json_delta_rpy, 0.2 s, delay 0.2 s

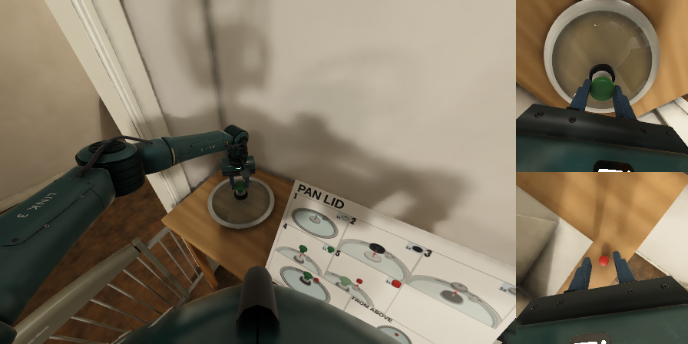R 202 -498 898, 44 13 -89, 28 -96 0, 40. L 579 67 946, 1 1 -100, -14 99 0, 40. Base. Head 0 42. Camera 113 0 1433, 74 0 -67, 0 -100 0

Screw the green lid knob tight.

{"left": {"position": {"x": -0.1, "y": -0.3, "z": 0.0}, "rotation": {"roll": -0.1, "pitch": 0.1, "yaw": -2.5}, "grip": 0.28}}
